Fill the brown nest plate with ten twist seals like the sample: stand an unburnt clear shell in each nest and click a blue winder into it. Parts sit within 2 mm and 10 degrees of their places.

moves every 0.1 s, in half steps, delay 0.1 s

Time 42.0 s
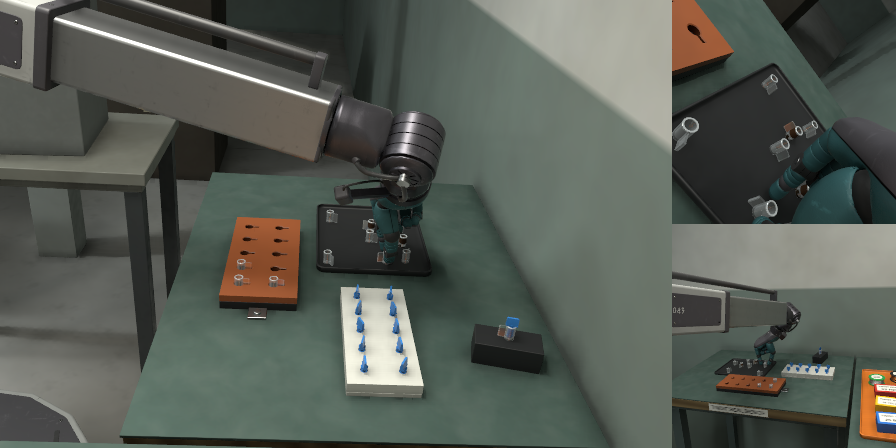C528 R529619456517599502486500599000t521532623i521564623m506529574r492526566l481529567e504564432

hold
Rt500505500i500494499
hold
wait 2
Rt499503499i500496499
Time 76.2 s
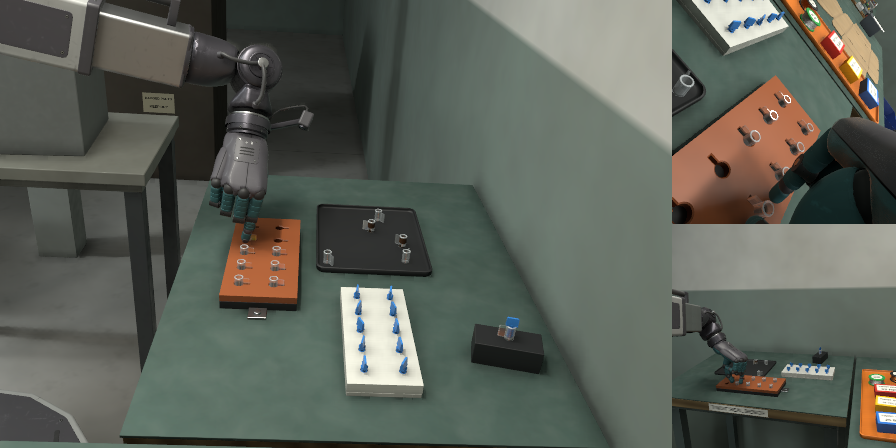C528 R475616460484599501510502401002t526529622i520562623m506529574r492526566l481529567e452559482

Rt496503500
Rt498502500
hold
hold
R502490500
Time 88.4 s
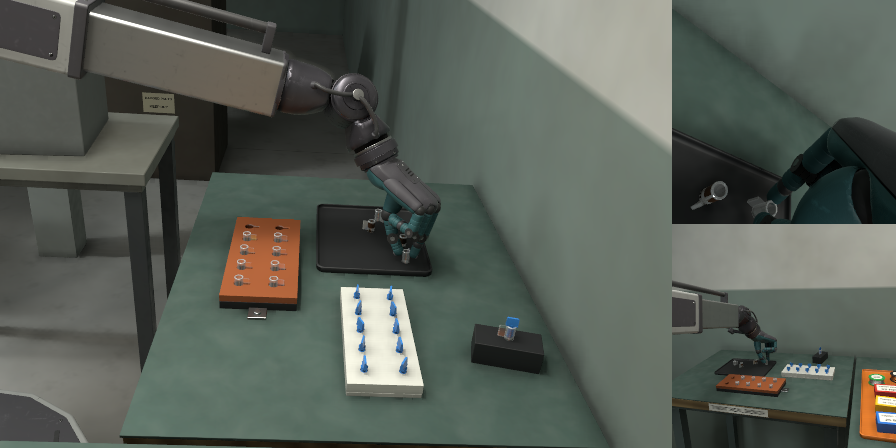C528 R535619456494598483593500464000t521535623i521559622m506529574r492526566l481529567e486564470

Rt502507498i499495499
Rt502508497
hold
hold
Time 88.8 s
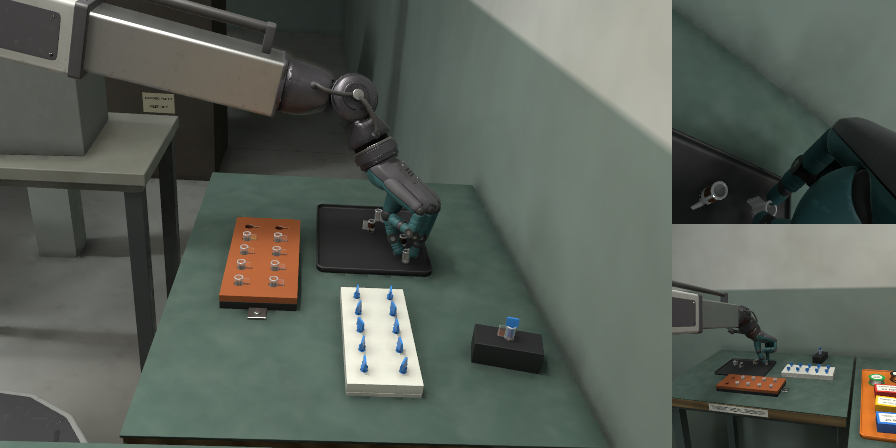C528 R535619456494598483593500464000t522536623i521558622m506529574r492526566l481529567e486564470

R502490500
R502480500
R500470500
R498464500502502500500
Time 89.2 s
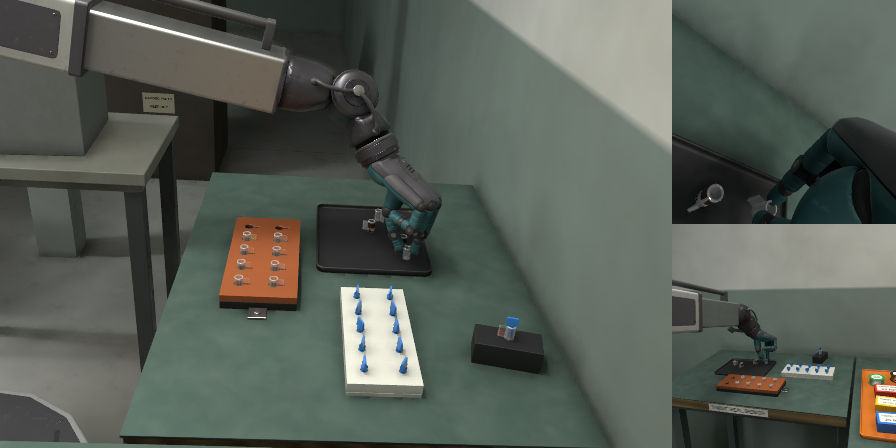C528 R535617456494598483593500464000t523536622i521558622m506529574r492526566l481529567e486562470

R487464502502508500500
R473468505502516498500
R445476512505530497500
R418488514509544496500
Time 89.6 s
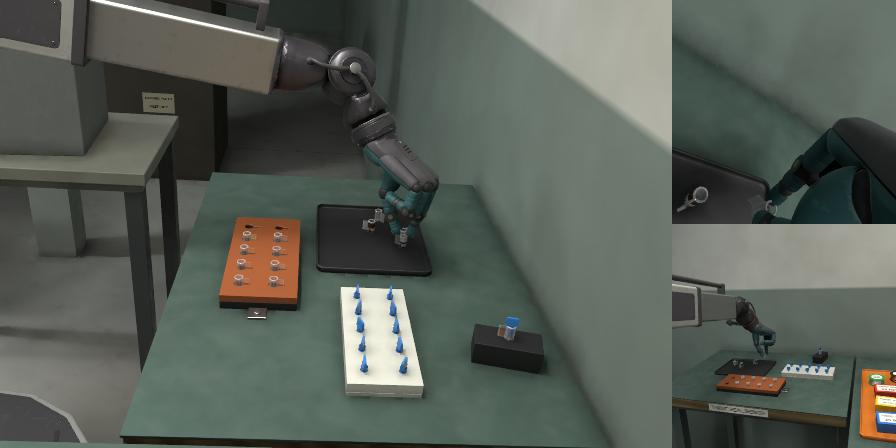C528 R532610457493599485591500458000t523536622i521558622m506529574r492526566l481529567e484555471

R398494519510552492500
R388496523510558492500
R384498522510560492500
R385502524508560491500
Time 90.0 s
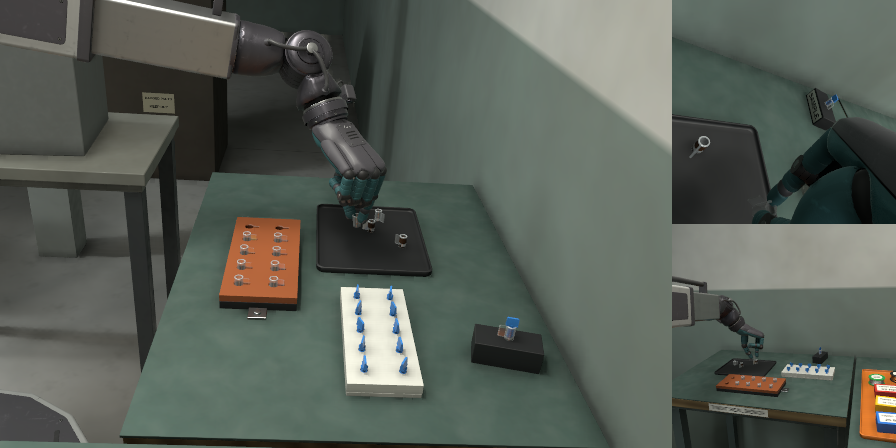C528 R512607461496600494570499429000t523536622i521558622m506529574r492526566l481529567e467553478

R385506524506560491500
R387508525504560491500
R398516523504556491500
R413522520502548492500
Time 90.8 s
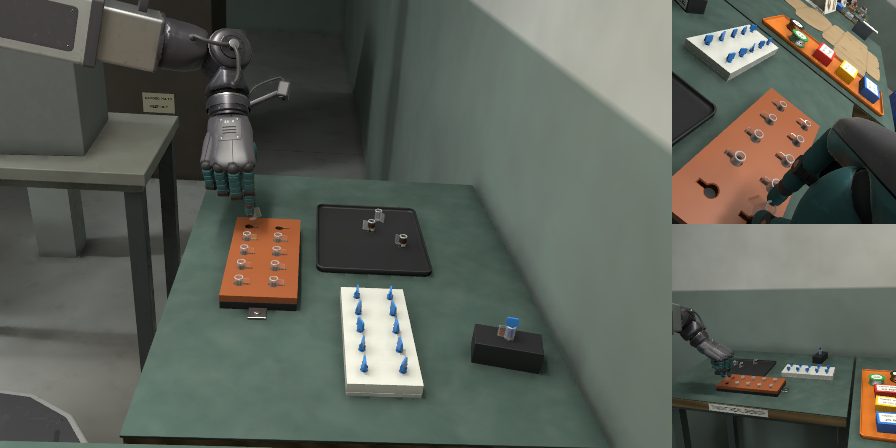C528 R474612470509600498508497400000t523536622i521558622m506529574r492526566l481529567e440557491

hold
hold
R502508498504494503500
R502514498507490505500
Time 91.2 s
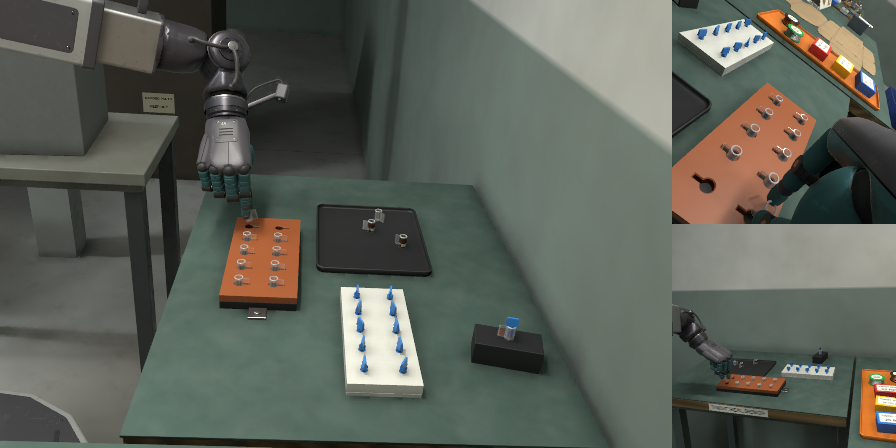C528 R473613470509600498507498400000t523536622i521558622m506529574r492526566l481529567e440558491

R502514498505492505500
R502510498
R502506500500498508500
R502502500499500516500
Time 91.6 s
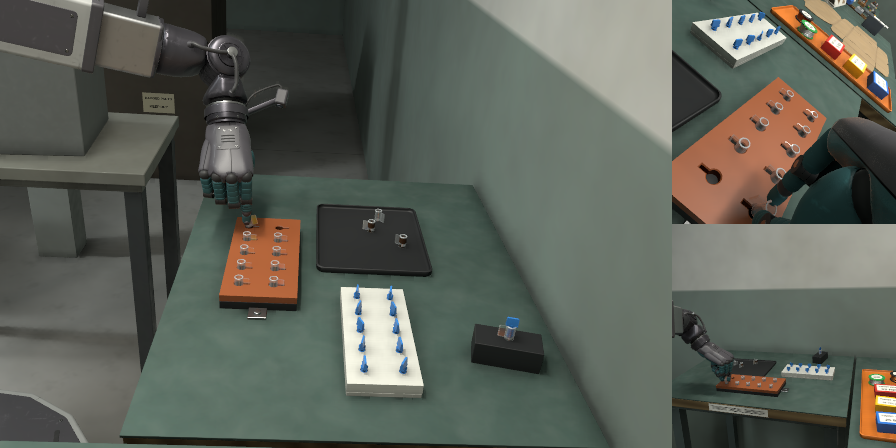C528 R473615470506600502512501401000t523536622i521558622m506529574r492526566l481529567e440559489

R506502499500500522500
R510504500499500526500
R508502500500500518500
hold
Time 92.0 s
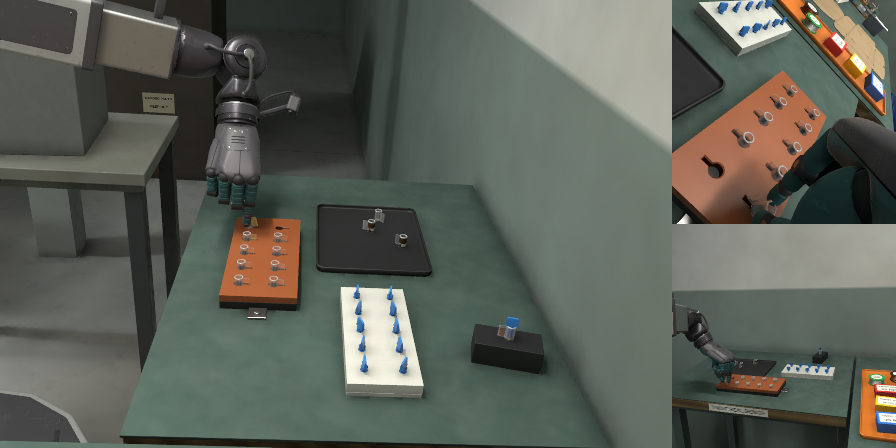C528 R474616470491600501512502401000t523536622i521558622m506529574r492526566l481529567e447559490

hold
hold
R504502499498500508500
R508504500499500514500
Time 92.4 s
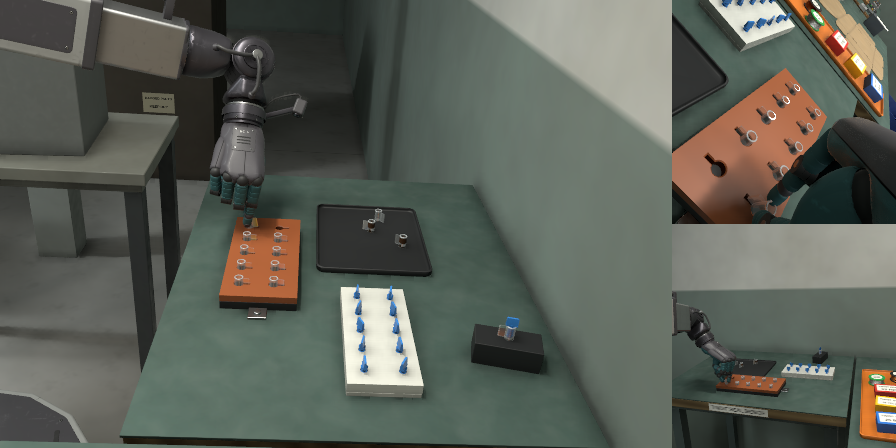C528 R474616470488599502512503401000t523536622i521558622m506529574r492526566l481529567e449559490

hold
hold
hold
Rt501493500i500503501
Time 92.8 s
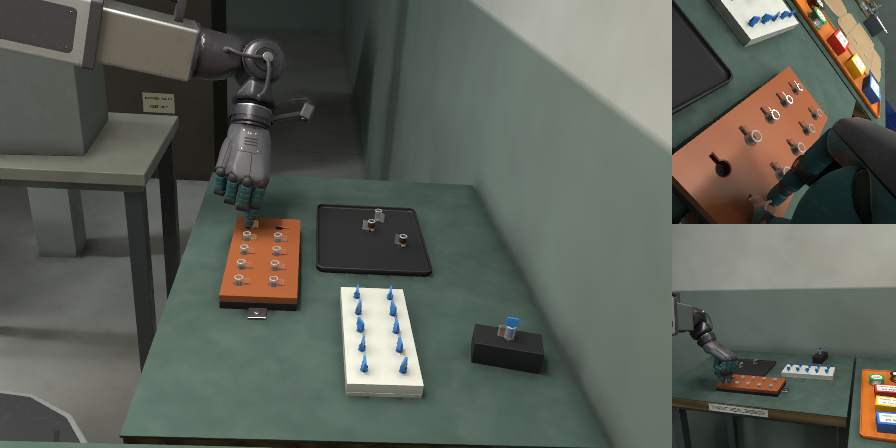C528 R474616470482598501511503401000t523536622i521558622m506529574r492526566l481529567e453559490

Rt502491500i499503501
Rt503491500
Rt500496500i500503501
Rt498502500i501503501
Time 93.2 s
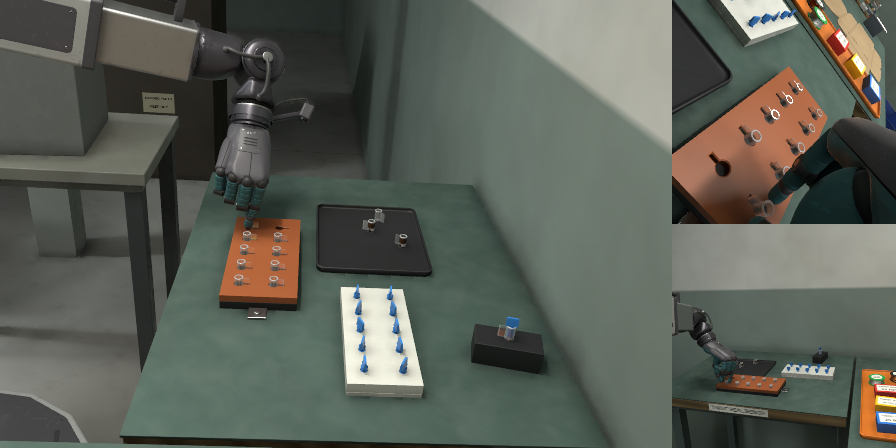C528 R474616470482598501511503401001t524529622i520561622m506529574r492526566l481529567e453559490

Rt497504500i501503501
hold
hold
Rt499501500
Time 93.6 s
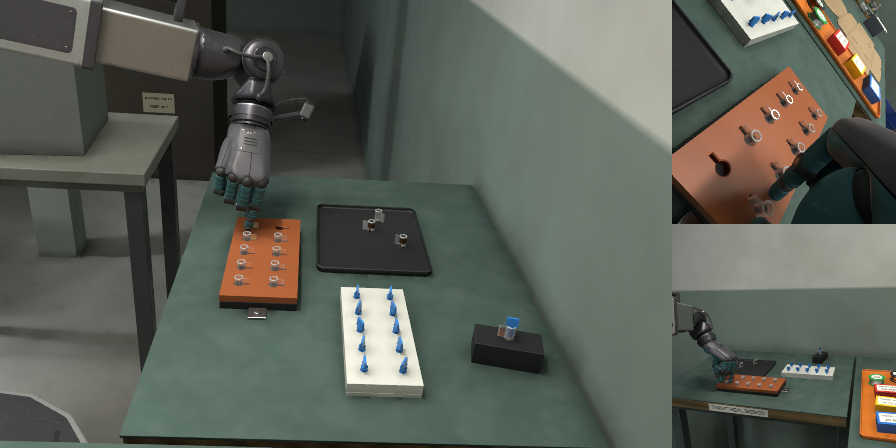C528 R474616470482598501511503401000t522531622i521564623m506529574r492526566l481529567e453559490

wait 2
R502490500
R502480500500498500500
R512482502500490498500
R526490505501480496500
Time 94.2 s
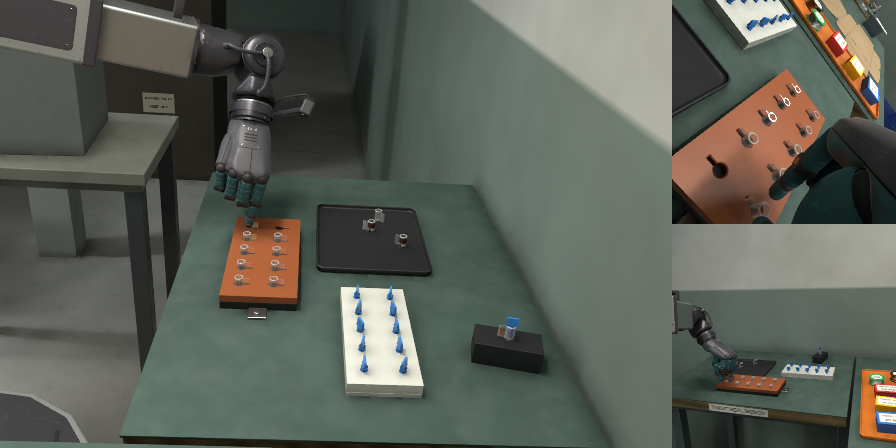C528 R474614470482598501512503401000t522532622i521564623m506529574r492526566l481529567e453557490

R548492514502462492500
R568492519503444486500
R583492524505432483500
R593494526510426482500
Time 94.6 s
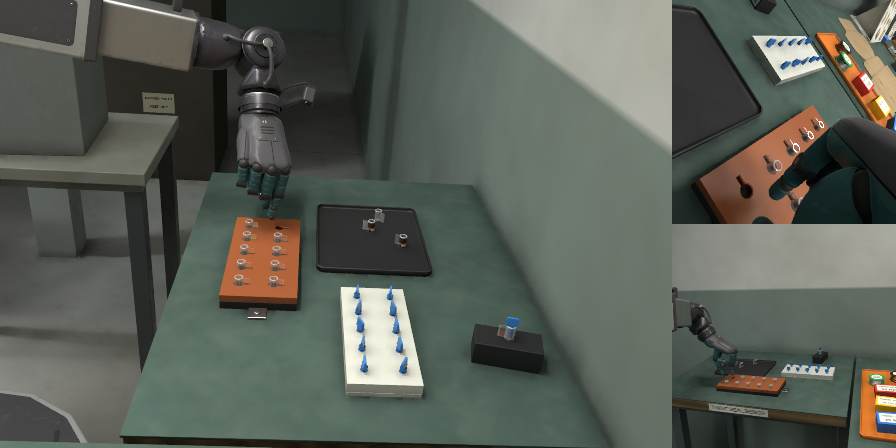C528 R484612473488599498538503407000t521532622i521564623m506529574r492526566l481529567e452556491

R597498525512422482500
R597500525514422482500
R599502525517422485500
R597506525519422487500
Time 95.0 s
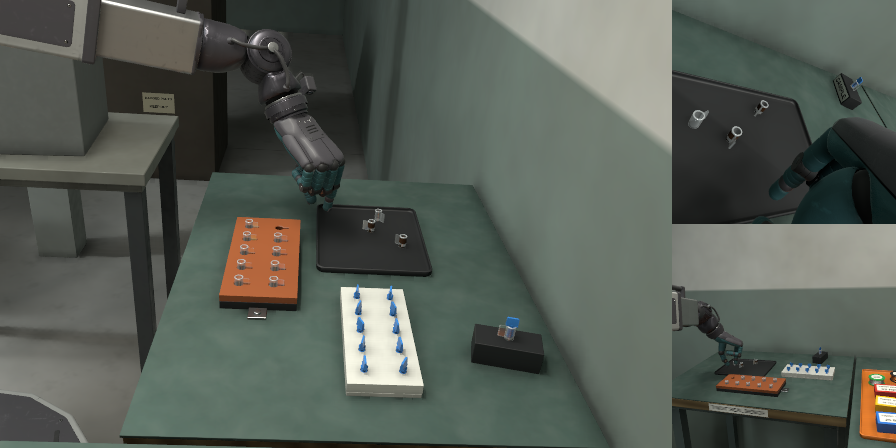C528 R504612479498600502581503441000t521532622i521564623m506529574r492526566l481529567e456556485

R591510522518430489500
R580514518516440491500
R559514511511458494500
R537512507509474496500
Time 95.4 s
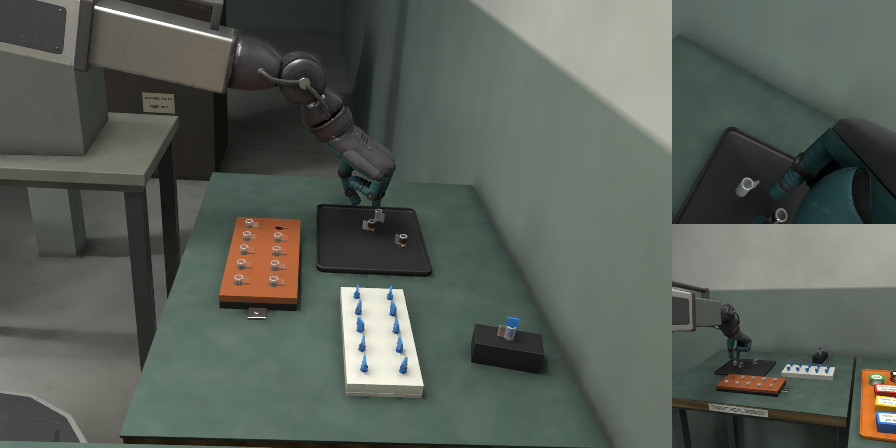C528 R523614484499599513599502489000t521532622i521564623m506529574r492526566l481529567e470559474

hold
R506502501502496498500
hold
hold
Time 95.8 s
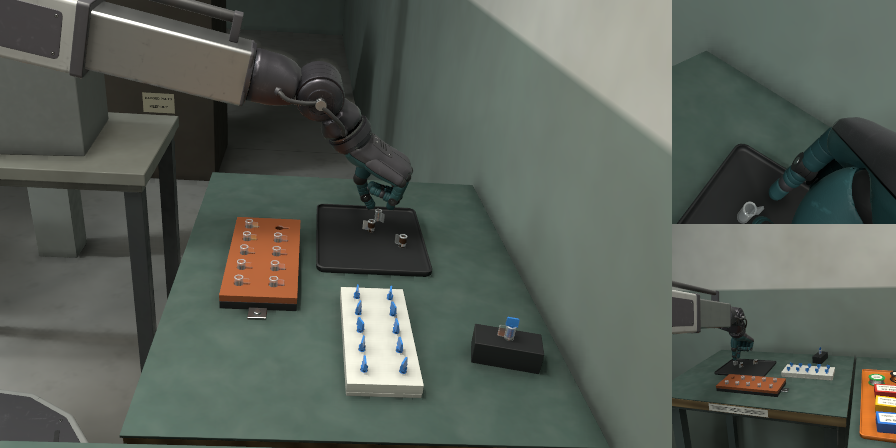C528 R527615485499599517600501501000t521532622i521564623m506529574r492526566l481529567e475561471

R498512508
R499520518
R499522516500498500500
R500516508
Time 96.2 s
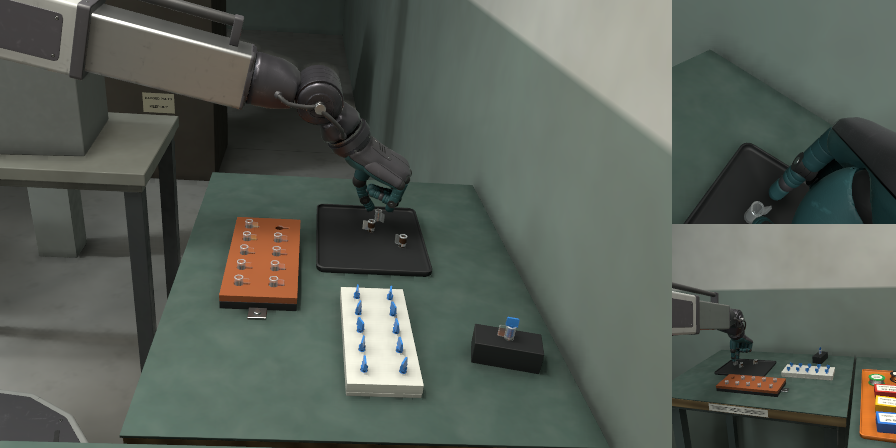C528 R527617487499599517600500501000t521532622i521564623m506529574r492526566l481529567e475563472

R501508504
hold
hold
hold
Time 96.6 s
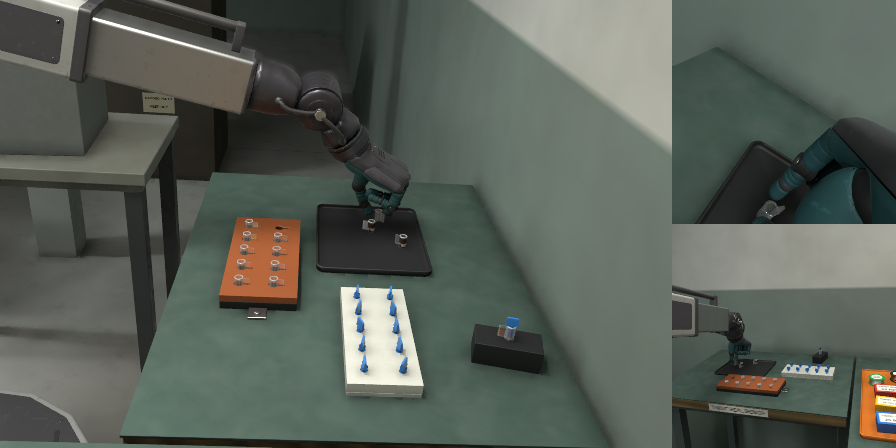C528 R527620488499599517600500502000t521532622i521564623m506529574r492526566l481529567e475565473

Rt500505500i500494499
hold
hold
hold
Rt499503500i500497499
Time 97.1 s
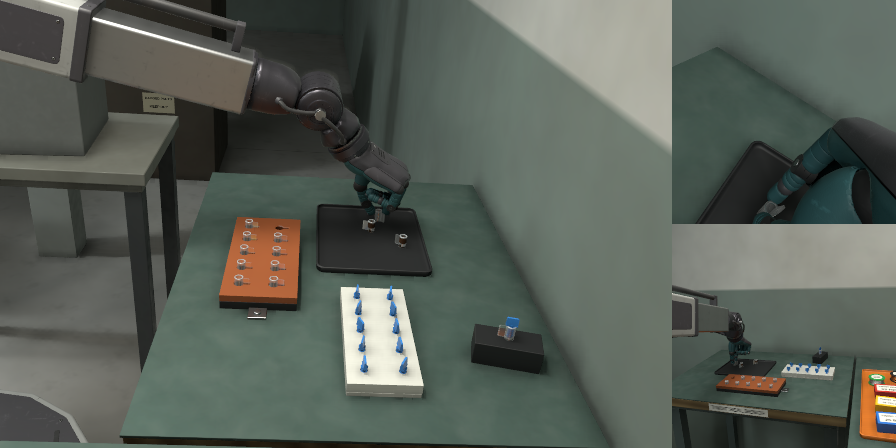C528 R527620488499599517600500502000t521535623i521559622m506529574r492526566l481529567e475565473

Rt499505499i500495499
Rt500507499
Rt501507498i500497499
Rt502507498i500495499
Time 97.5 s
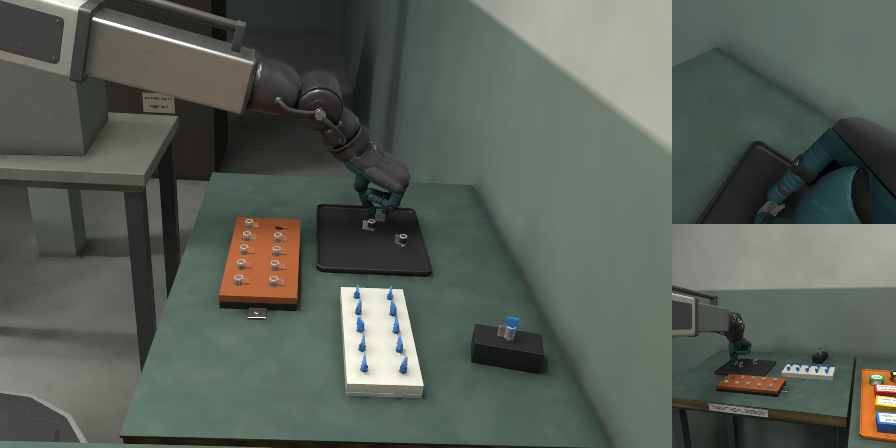C528 R527620488499599517600500502000t521536623i521559622m506529574r492526566l481529567e475565473

Rt502506498
hold
hold
R500492498
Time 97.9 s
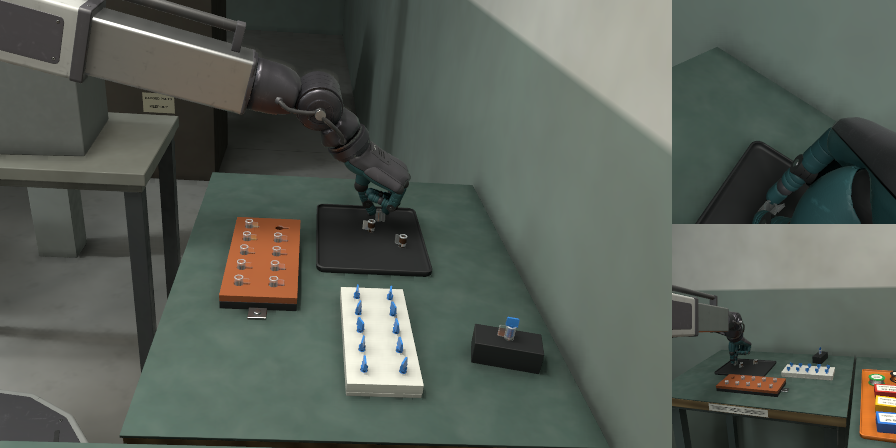C528 R527620488499599517600500502000t522536623i522559622m506529574r492526566l481529567e475565473

R500482498
R500472500
R500466500
R491464494500494500500
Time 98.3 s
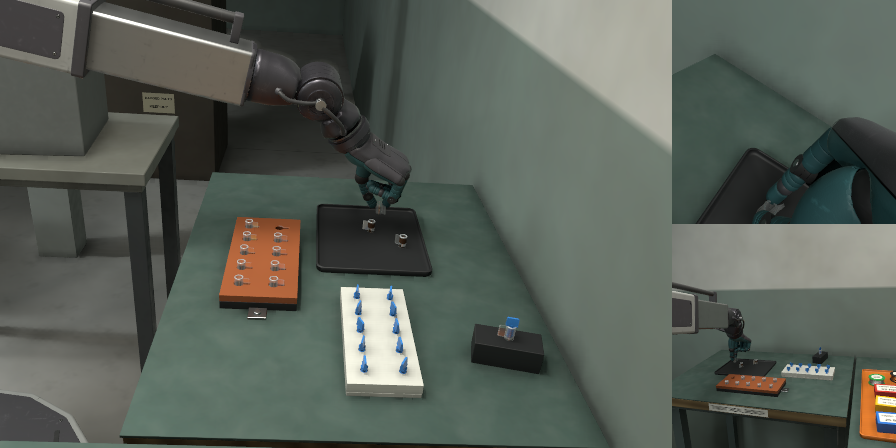C528 R527615488499599517600500502000t522536623i522559622m506529574r492526566l481529567e475562473

R478468488498486498500
R455476479495472493500
R435486469492460490500
R420492460492452488500
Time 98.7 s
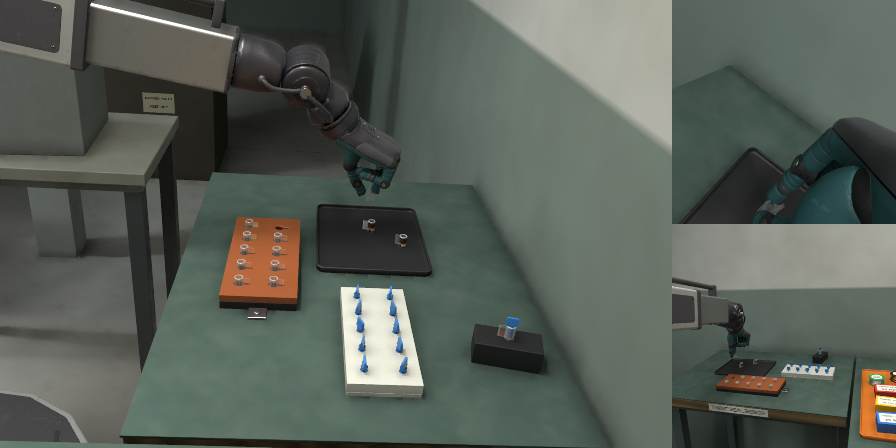C528 R520609485500599514599497517000t522536623i522559622m506529574r492526566l481529567e470556469

R412496458492446486500
R409500456493444484500
R411506456495444485500
R418514460499450485500
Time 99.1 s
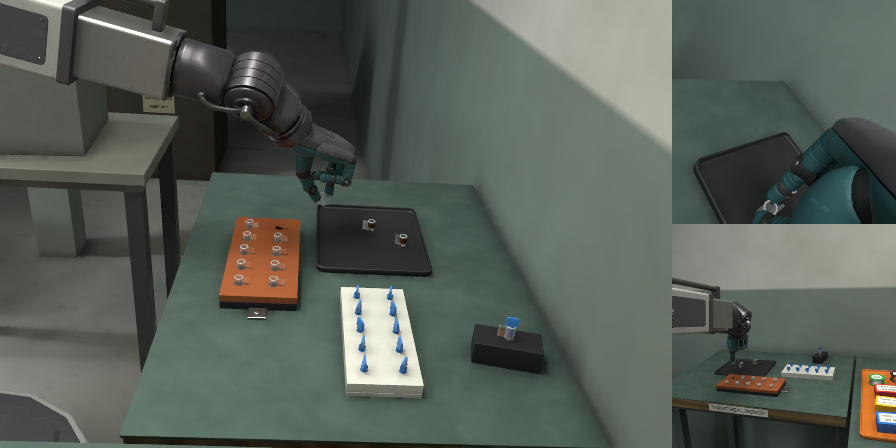C528 R502608476507599510584489553000t522536623i522559622m506529574r492526566l481529567e454556456

R429520466500456488500
R450520476500468492500
R471518484499480496500
R487512491500490500500
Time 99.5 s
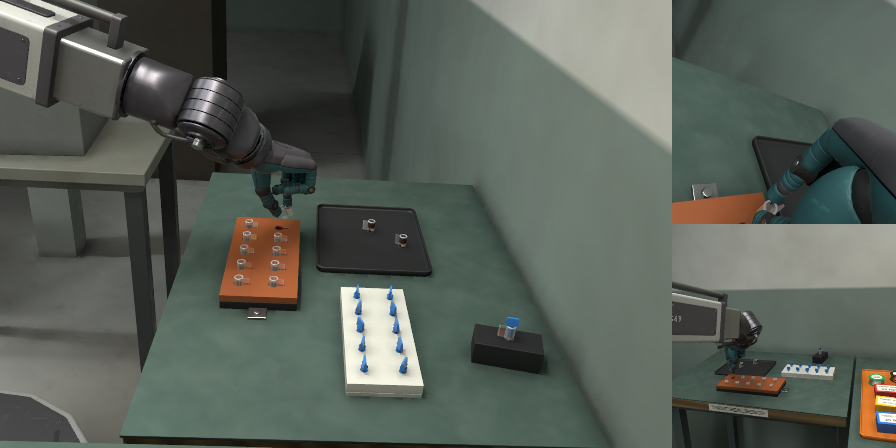C528 R488612470513598512565483574000t522536623i522559622m506529574r492526566l481529567e443560445

hold
hold
hold
hold
R502506502496500501500
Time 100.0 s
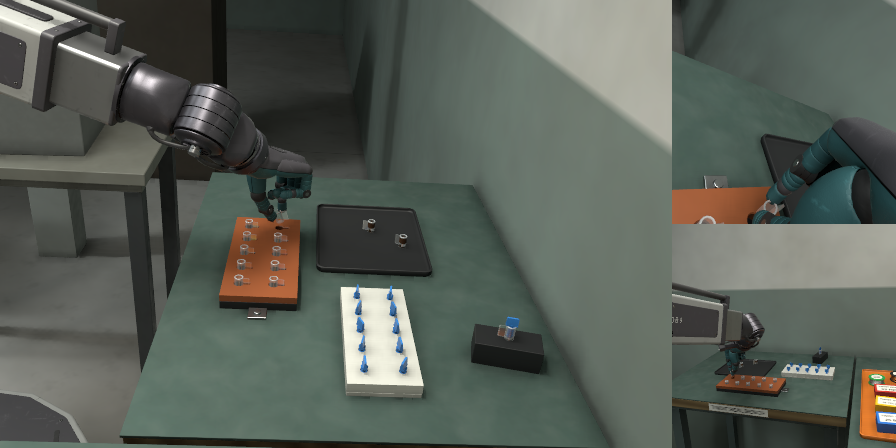C528 R487613470512599512563483576000t522536623i522559622m506529574r492526566l481529567e443561444

R502512502494500501500
R502514500494500499500
R502512500498500500500
R502508502498500508500
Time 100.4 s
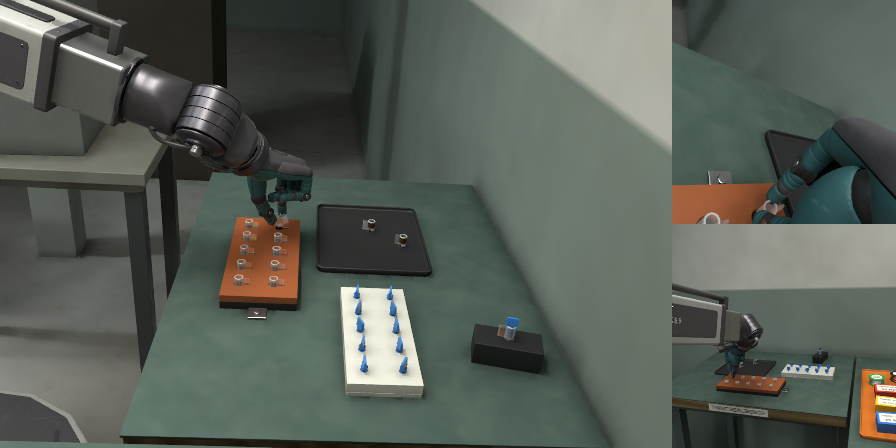C528 R487615470512599509562485577000t522536623i522559622m506529574r492526566l481529567e443562445

R502504502499500516500
R506504501499500524500
R510506500499500526500
R510504500499500518500
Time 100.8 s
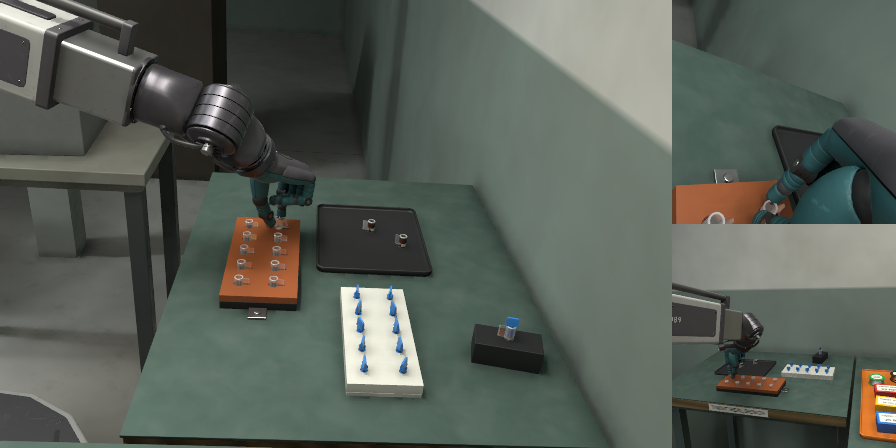C528 R487616470502600508564492577000t522536623i522559622m506529574r492526566l481529567e447562445

hold
hold
hold
hold
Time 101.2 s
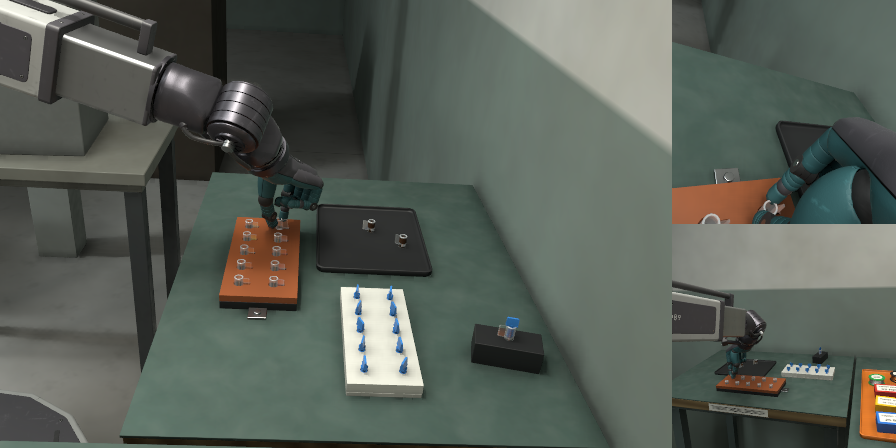C528 R488616470494600508564498577000t522536623i522559622m506529574r492526566l481529567e452561445

hold
hold
R502502502
hold
hold
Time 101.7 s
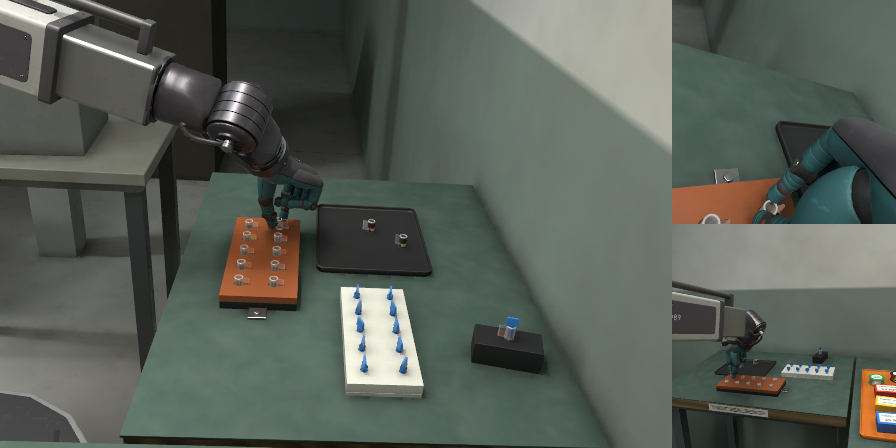C528 R488616470494600508564498577000t522536623i522559622m506529574r492526566l481529567e452561445

hold
R504502499501500506500
R506504499500500512500
R506504499500500510500
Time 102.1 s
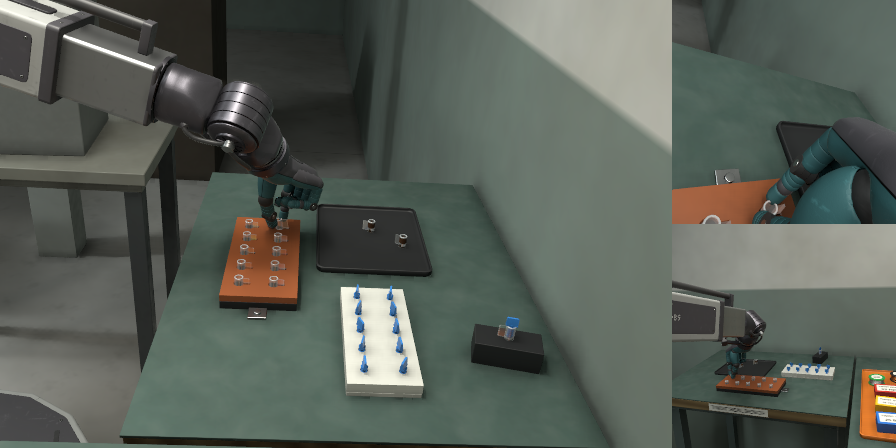C528 R488617470493599508564499577000t522536623i522559622m506529574r492526566l481529567e453561445

hold
hold
hold
Rt502492500i500503501
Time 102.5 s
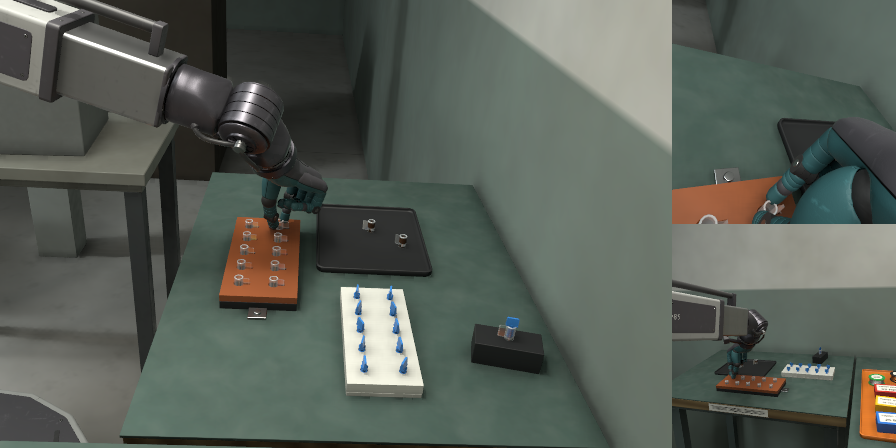C528 R489617470488599508564502577000t522536623i522559622m506529574r492526566l481529567e455561445

Rt504492499
Rt505493499i499503501
Rt501495499i499503500
Rt497500500i500503500
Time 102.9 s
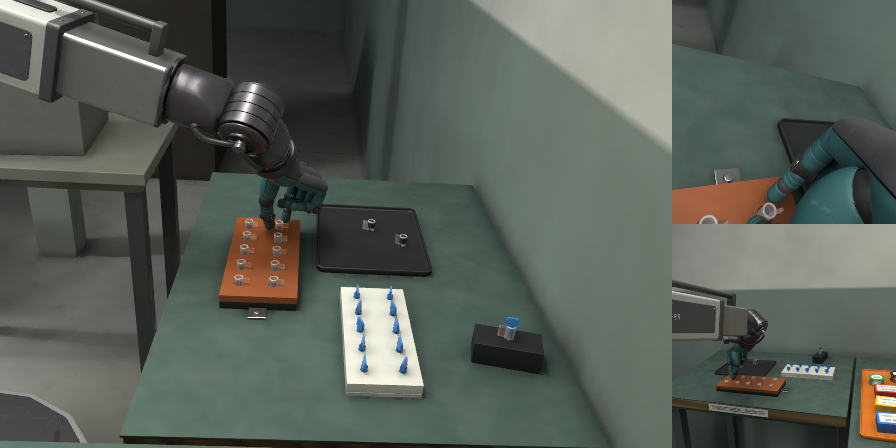C528 R489617470488599508564502577000t526529622i522561623m506529574r492526566l481529567e455561445

Rt496502500
Rt496503500
Rt498503500i500501500
hold
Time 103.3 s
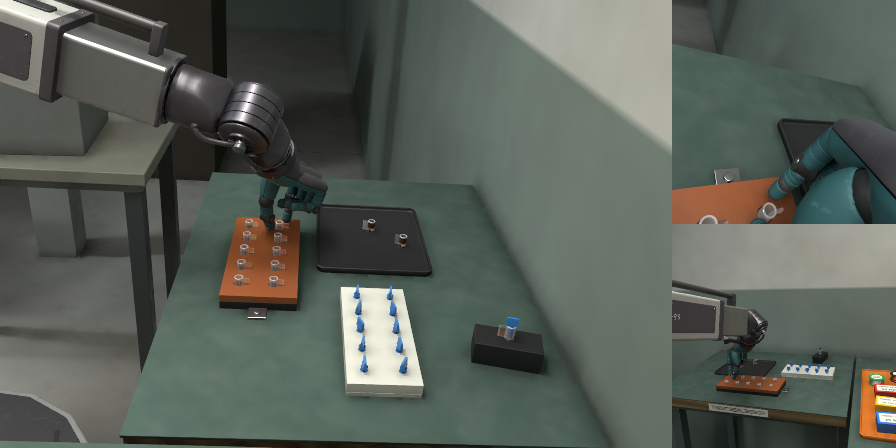C528 R489617470488599508564502577001t523530622i521564623m506529574r492526566l481529567e455561445

hold
R502490500i500501500r500500501
R502480498
R509478487500506500500
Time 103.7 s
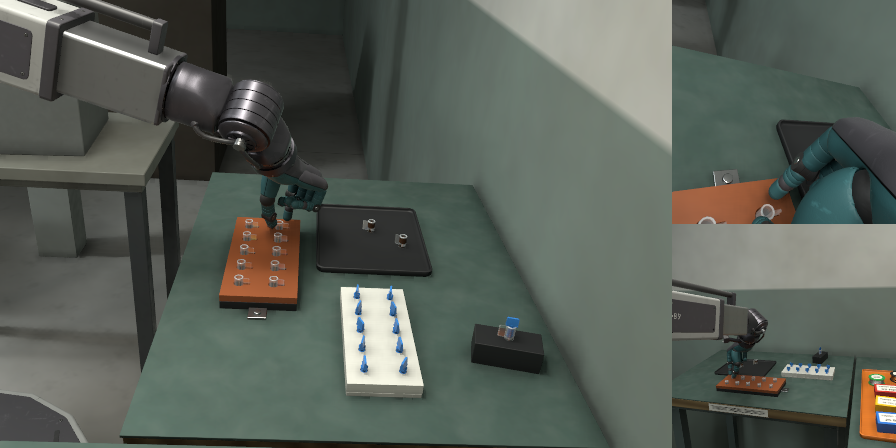C528 R489616470488599508564502577000t522532622i521565623m506529574r492527566l481529566e455561445

R518480471498516500500i500501500
R533484445494530499500
R546488421492544498500
R555492405490554498500
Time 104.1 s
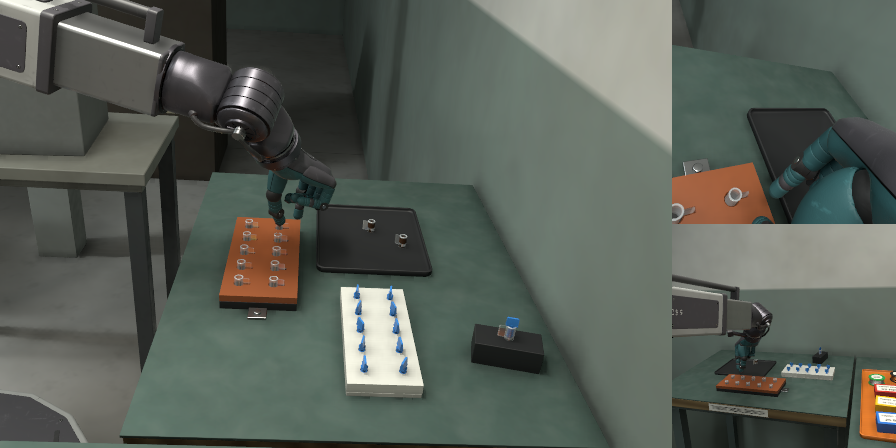C528 R493612462490599507576503565001t522532622i521566623m506529574r493527566l482529566e455557442

R561496396488558500500
R564500392487560502500
R563504394487560502500
R557508405489554502500
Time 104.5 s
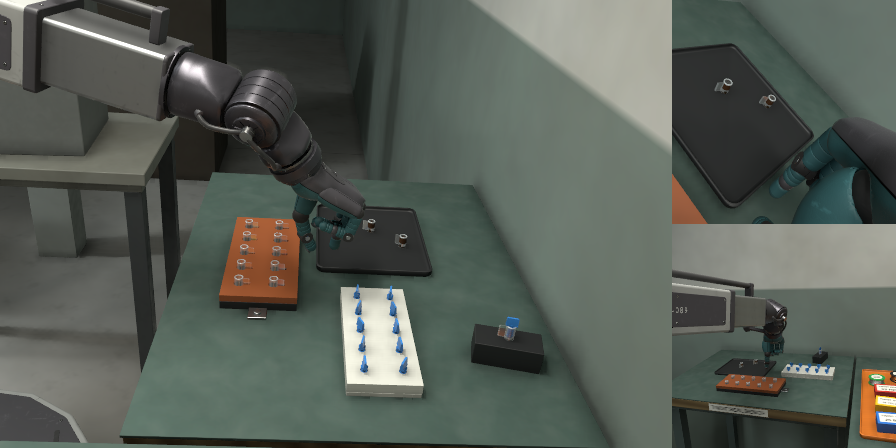C528 R506611439491600504596507528001t522532622i521566623m506529574r493527566l482529566e460555433

R551510418490546500500
R536508440492534500500
R523506464494522501500
R511504484
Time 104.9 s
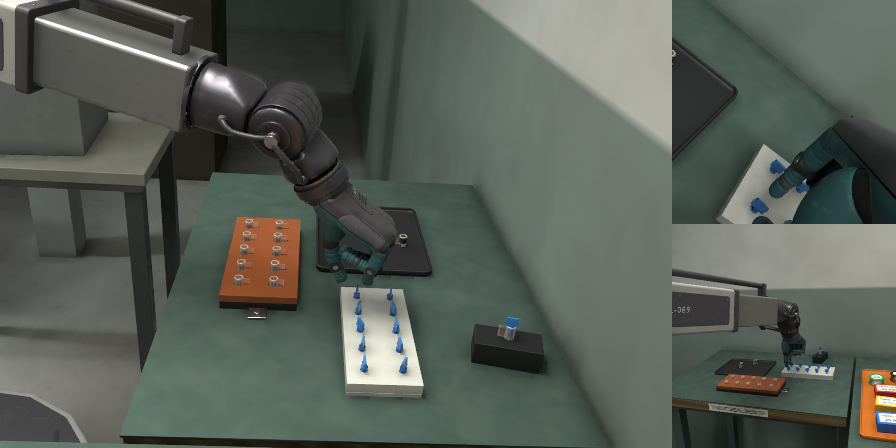C528 R515613424491600501600510499001t522532622i521566623m506529574r493527566l482529566e467555427

hold
hold
hold
R502510509500502500500
R503520515
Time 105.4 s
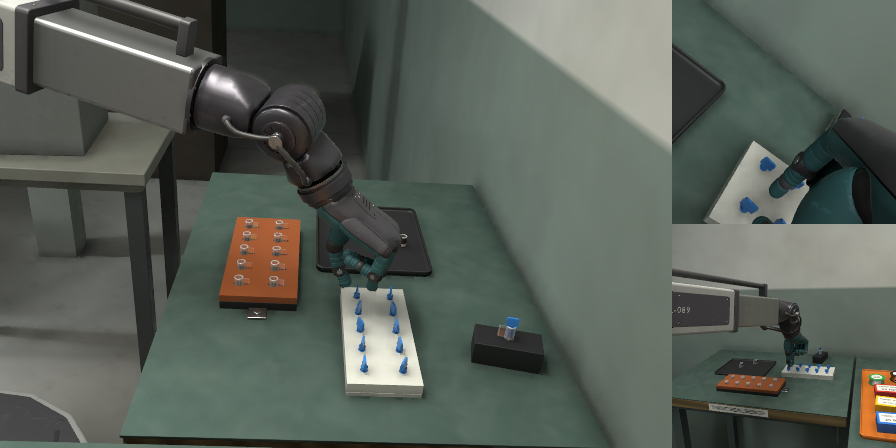C528 R516613423491600500599509496001t522532622i521566623m506529574r493527566l482529566e468556426

R502522513498502502500
R501516506
R502508502500500500500
hold
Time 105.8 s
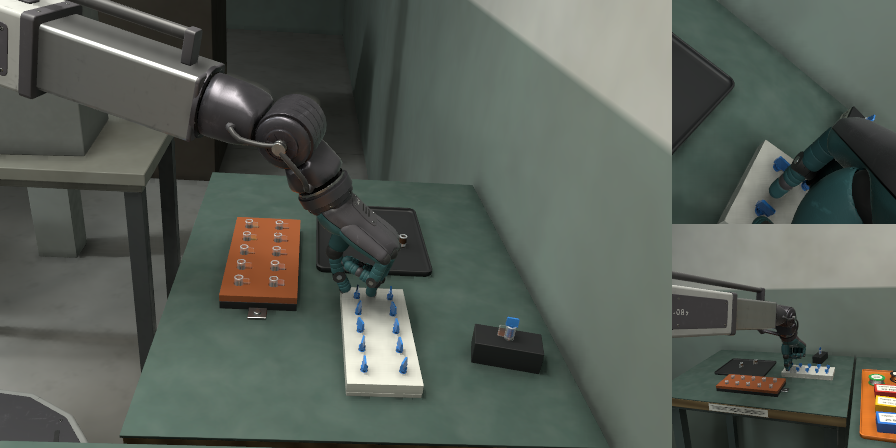C528 R516617425490600500599510494001t522532622i521566623m506529574r493527566l482529566e469559429

hold
Rt499502501i500498500
Ri500497500
hold
Rt500503500i500497500
